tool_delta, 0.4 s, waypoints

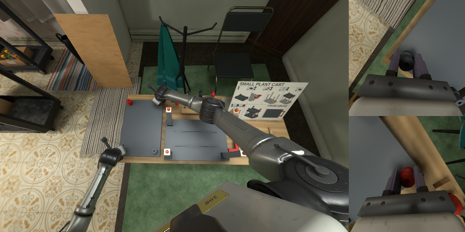R -126 796 428, -30 94 17, 51 0 86, 32. L -345 797 76, -17 94 30, 87 0 49, 32. Base. Head -29 69. Camera 871, 0 93 36, 100 0 0

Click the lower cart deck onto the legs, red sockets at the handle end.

R504500489500500500468 L505500488500500500468 B500500500
